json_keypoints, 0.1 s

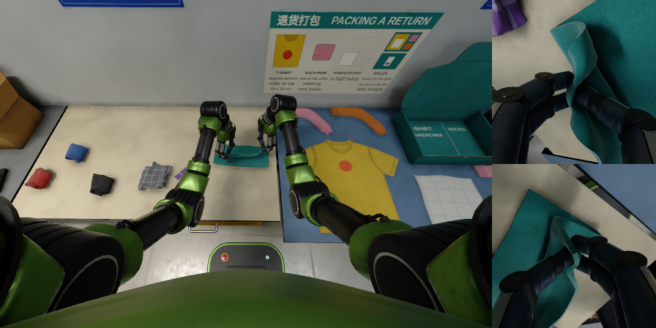R 572 -87 863, -41 1 -91, -71 -62 32, 0, tips 0 -5 146, 12 5 147, -12 5 147. L 541 92 856, -44 8 -89, 70 -59 -40, 0, tips 0 7 142, 12 -8 145, -12 -7 145. Base. Head 0 62. Camera 99 0 1614, 47 0 -89, 0 -100 0
{"right": {"points": [621.6, -88.6, 972.5, 579.1, -81.2, 860.0, 564.8, -93.6, 866.4], "thumb": [0.0, -5.3, 146.0], "index": [11.5, 4.7, 147.0], "middle": [-11.5, 5.3, 147.2]}, "left": {"points": [594.1, 81.7, 963.3, 548.4, 85.7, 852.0, 534.3, 97.4, 860.0], "thumb": [0.0, 7.1, 142.2], "index": [11.5, -8.0, 144.9], "middle": [-11.5, -6.9, 144.6]}, "base": [0.0, 0.0, 0.000], "head": [0.000, 1.084]}

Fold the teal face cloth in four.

{"right": {"points": [625.9, -88.6, 967.8, 579.6, -81.2, 856.8, 565.6, -93.7, 863.7], "thumb": [0.0, 20.7, 131.1], "index": [11.5, -14.3, 137.0], "middle": [-11.5, -15.3, 135.7]}, "left": {"points": [594.2, 79.4, 957.7, 544.6, 85.1, 848.1, 530.4, 96.0, 857.0], "thumb": [0.0, -9.4, 133.7], "index": [11.5, 6.0, 138.9], "middle": [-11.5, 6.8, 138.0]}, "base": [0.1, -0.1, 0.000], "head": [0.003, 1.083]}
